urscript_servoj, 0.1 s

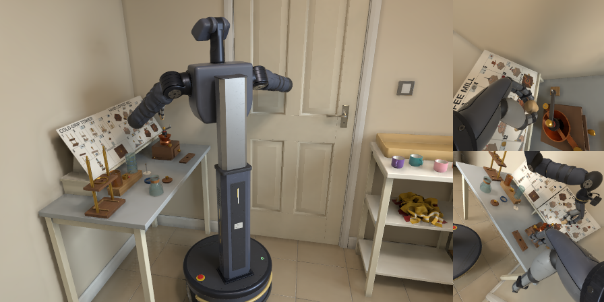R joints 61 60 -71 133 82 -58 -12, 361 -112 1047, 0 0 -100, 18 98 0, 96, tips 15 -12 123, 21 106 124, 4 106 125, -13 107 122, -28 104 102. L joints 43 32 -37 101 29 -85 36, 607 196 1028, 0 0 -100, -100 1 0, 24, tips 15 -25 124, 24 -64 125, 6 -64 125, -10 -42 56, -22 -41 51. Torso joints 805. Base. Camera -1399 547 1541, 87 -35 -36, -38 -92 -3
servoj([1.0563, 1.0476, -1.2364, 2.3200, 1.4299, -1.0173, -0.2044]) # right
rq_move(0) # right
set_thumb([0.015, -0.012, 0.123]) # right
set_index([0.021, 0.106, 0.124]) # right
set_middle([0.004, 0.106, 0.125]) # right
set_ring([-0.013, 0.107, 0.122]) # right
set_little([-0.028, 0.104, 0.102]) # right
servoj([0.7439, 0.5573, -0.6450, 1.7572, 0.5086, -1.4873, 0.6350]) # left
rq_move(191) # left
set_thumb([0.015, -0.025, 0.124]) # left
set_index([0.024, -0.064, 0.125]) # left
set_middle([0.006, -0.064, 0.125]) # left
set_ring([-0.010, -0.042, 0.056]) # left
set_little([-0.022, -0.041, 0.051]) # left
set_torso([0.805])
set_base([0.000, 0.000, 0.0000])

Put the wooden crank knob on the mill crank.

servoj([1.0572, 1.0468, -1.2367, 2.3268, 1.4238, -1.0192, -0.1960]) # right
servoj([0.7390, 0.5631, -0.6418, 1.7678, 0.5095, -1.4881, 0.6377]) # left
rq_move(230) # left
set_thumb([0.016, -0.041, 0.119]) # left
set_index([0.022, -0.056, 0.123]) # left
set_middle([0.005, -0.056, 0.122]) # left
set_ring([-0.010, -0.042, 0.057]) # left
set_little([-0.021, -0.040, 0.052]) # left
set_base([0.018, -0.001, -0.0651])
